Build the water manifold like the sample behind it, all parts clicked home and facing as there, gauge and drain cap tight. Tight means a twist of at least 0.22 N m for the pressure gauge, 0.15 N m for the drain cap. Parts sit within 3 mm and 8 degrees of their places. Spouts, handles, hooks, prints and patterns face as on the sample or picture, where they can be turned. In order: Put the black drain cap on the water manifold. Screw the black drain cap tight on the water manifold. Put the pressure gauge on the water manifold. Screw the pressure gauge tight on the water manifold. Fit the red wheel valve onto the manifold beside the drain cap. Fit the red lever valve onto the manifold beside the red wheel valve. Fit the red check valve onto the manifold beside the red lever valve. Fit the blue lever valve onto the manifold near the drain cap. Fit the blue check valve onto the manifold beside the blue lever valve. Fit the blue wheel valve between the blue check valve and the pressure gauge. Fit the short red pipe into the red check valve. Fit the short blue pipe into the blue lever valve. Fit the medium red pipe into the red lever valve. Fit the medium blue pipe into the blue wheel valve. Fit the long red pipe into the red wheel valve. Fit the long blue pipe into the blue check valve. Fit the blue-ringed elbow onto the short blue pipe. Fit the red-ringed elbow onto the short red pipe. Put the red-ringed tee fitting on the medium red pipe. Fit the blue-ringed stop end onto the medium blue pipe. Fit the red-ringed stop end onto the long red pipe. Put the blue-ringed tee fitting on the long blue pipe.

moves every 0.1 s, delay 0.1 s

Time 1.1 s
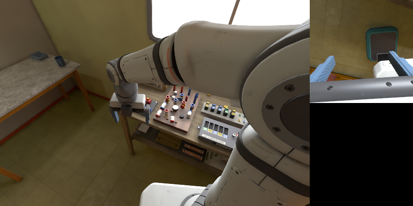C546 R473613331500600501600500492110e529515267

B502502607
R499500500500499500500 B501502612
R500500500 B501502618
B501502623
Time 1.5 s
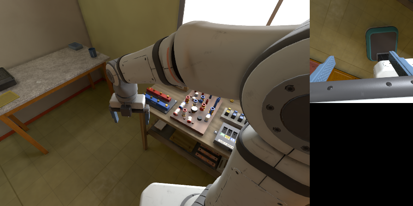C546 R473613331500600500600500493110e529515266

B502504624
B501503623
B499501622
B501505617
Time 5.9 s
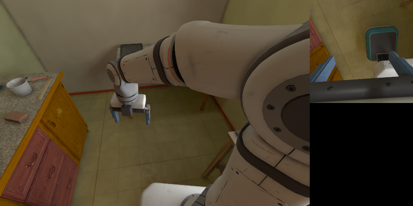C546 R473613331500600500600500492110e529515265

B504497504
B501497497
B500497486
B500497472
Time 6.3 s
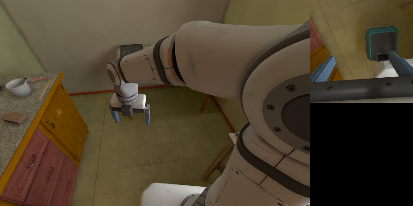C546 R473613331500600501600501492110e529515267

R501500501 B500497455
R501500501 B500497440
B499497428
R501500501 B499497417
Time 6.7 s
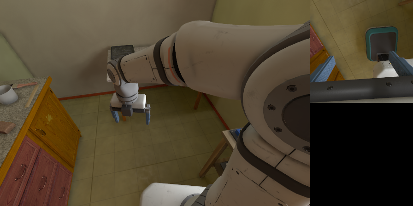C546 R474613331500600501600500492110e528515266

B499497406
B500497397
B500497390
R500500500500501500500 B500496383
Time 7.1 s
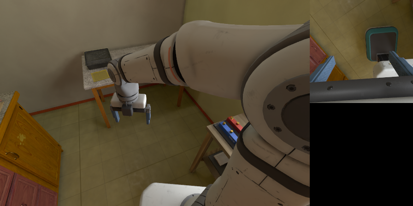C546 R474613331500600501600501492110e528515266

B499496378
B498497373
R499500499 B499495370
B501494374
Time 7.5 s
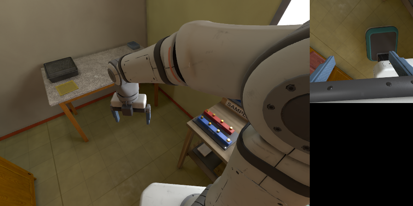C546 R474612332500600501600500491110e529515267

B498497378
B498496382
B501491394
B499493404
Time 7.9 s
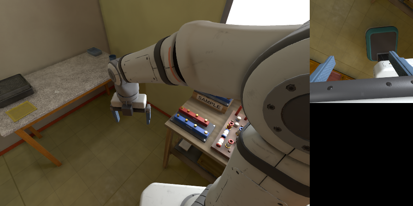C546 R474612332500600501600500491110e529515267

B496496413
R493500494 B498491424
B498489434
B496492444
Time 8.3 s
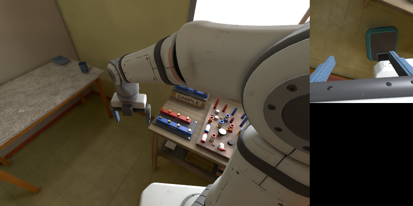C546 R474613331499600501600501491110e528515266

B496491452
R498500499500499500500 B497488467
B496489478
hold
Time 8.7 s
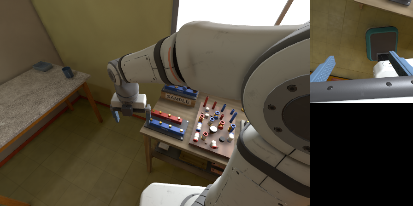C546 R473613331499600500600501492110e528515266

R497500498
R501500501
hold
hold
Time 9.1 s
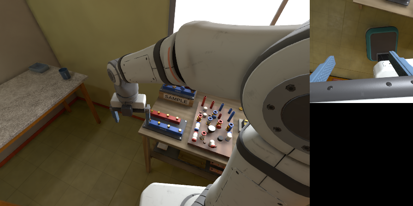C546 R473613331499600500600501492110e528515266

hold
hold
hold
hold
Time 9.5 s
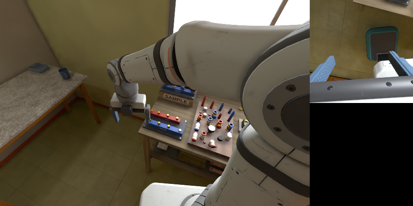C546 R473613331499600500600501492110e529515266

hold
R508495501500498500460 B500500500
R517492503500495500460
R533498507500492500460
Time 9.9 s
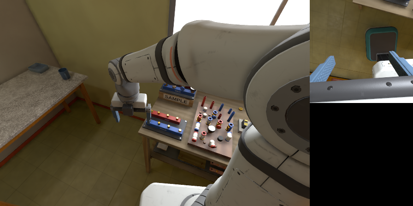C546 R475611332499600501600501494110e529515266

R544509507500490500460
R550517507500489500460
R552521509500489500460
R552523510500489500462
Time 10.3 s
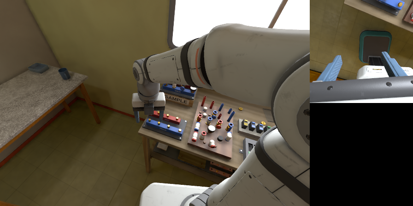C546 R492615335499600500600501508076e533515263

R552522509500488499500
R552522509500488499500
R552523509500488499500
R552523509500488499500
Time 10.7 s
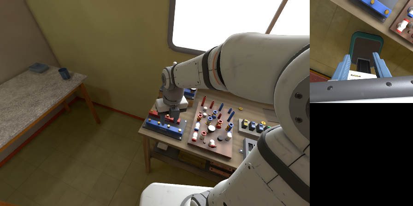C546 R513624338499600500597501524042e535515263

R552522509501488499500
R552522510501488499500
R552523509500488500500
R552523509500488500500
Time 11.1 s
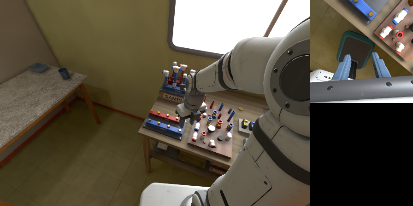C546 R534633342499600500592501539042e536515269

R552523510500489499500
R552522510501489499500
R552523510500488499500
R553523510500488499500
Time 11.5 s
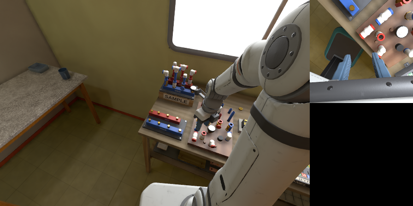C546 R555642346499600500585501553042e541517280

R552523510500488499500
R551524509501488499500
R550526509501488499500
R547531509500489499500
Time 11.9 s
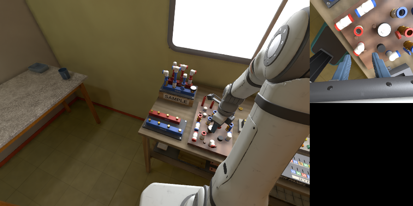C546 R575652349499600500574501567042e550522292

R542534508500489499500
R529532506500491499500
R517526503501494500500
R507515502
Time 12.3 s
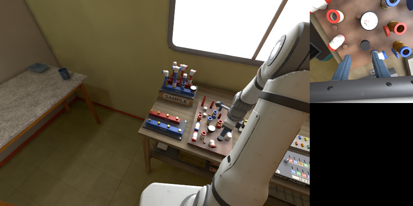C546 R590665352500600500565501576042e562530304

R502506500500499499500
hold
hold
hold
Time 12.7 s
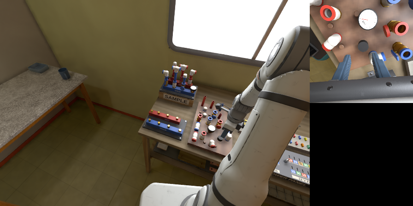C546 R591667352500600500564500577042e565532306

R500506502
R500512504
R500518505
R500520504
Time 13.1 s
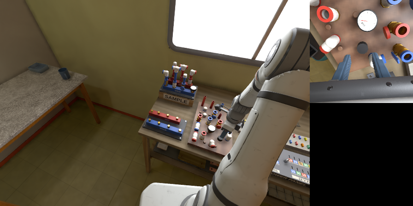C546 R591670353500600500564500577042e565533308

R500523502
R500525501
R500524500
R500518500
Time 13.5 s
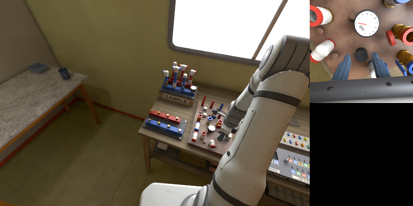C546 R591680354500600500564500577042e568539314

R500510500
hold
hold
R500499500500500501460
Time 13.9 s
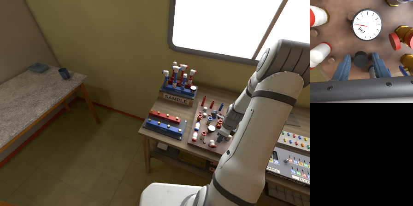C546 R591684354500600500564500577042e570542318

R500499500500500501460
R500500500500500500460
R500500499500500500462
hold
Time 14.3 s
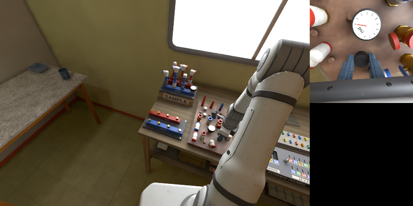C546 R591684354500600500564500577029e570542317

R500500500
hold
hold
R500491500
R498481501500497500500
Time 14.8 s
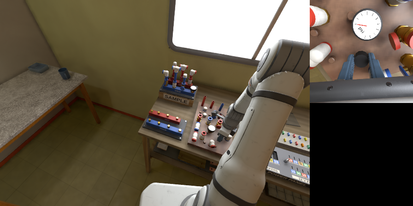C546 R591684354500600500564500577028e570542317

R489469505501488500500
R478465510500477500500
R466469517500470500500
R457478522500467500500
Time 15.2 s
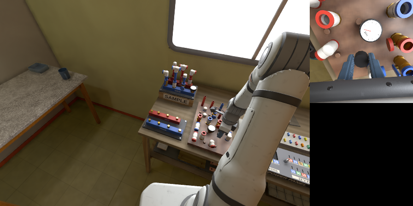C546 R587673356500600500551500586028e564535312

R451486525500467500500
R449491526500467501500
R448494526500467501500
R449497525500467501500
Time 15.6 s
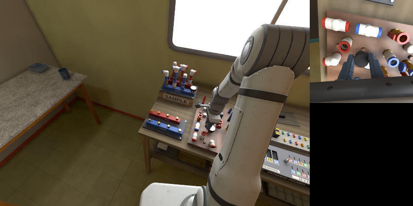C546 R568666365500600500507500600028e553532313

R449498526500467501500
R449499525500467501500
R448499526501467501500
R448499526501467501500
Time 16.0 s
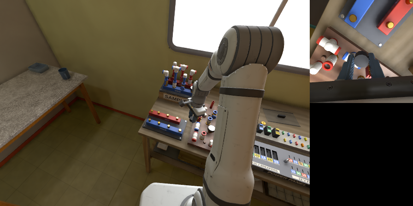C546 R547665376500600499462501592028e542534317

R448499526500467501500
R449498526500467500500
R449499526500467500500
R449499526501467501500
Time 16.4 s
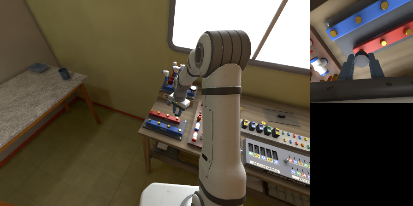C546 R526665386500600499424501565028e531538322

R448501526500467501500
R449503526500467501500
R450509525500468501500
R454515523501469501500
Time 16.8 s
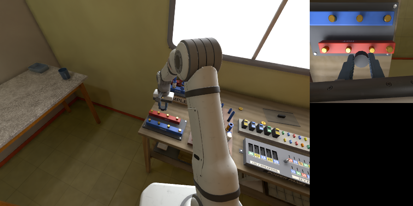C546 R505665396500600499403501524028e520545328

R468520516501476501500
R483521509500485500500
R495514503500493500500
hold
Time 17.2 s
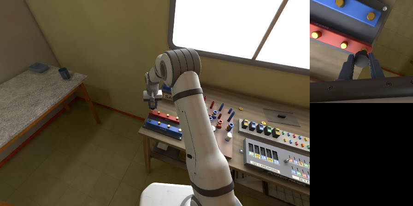C546 R492672403500600499400500490028e513555334

hold
hold
hold
R499502499
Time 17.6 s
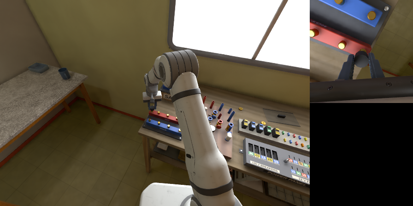C546 R491674403500600500401500488028e512555335

R497504498
R498505498
R499504499
R500504500
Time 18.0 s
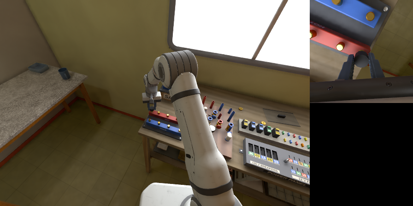C546 R491675403500600500401500488028e512556335

R500505500
R500505500
R500505500
R500505500
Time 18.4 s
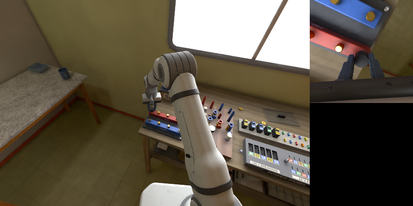C546 R491677403500600500401500488028e512557336

R500504500
hold
hold
R500502501500522500500
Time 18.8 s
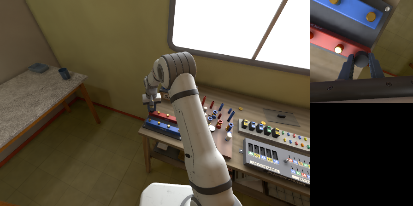C546 R491678403500600500401500488028e511558337

R500502501500544500500
R500502501501556500500
R500502501501557500500
R500502501500558500500
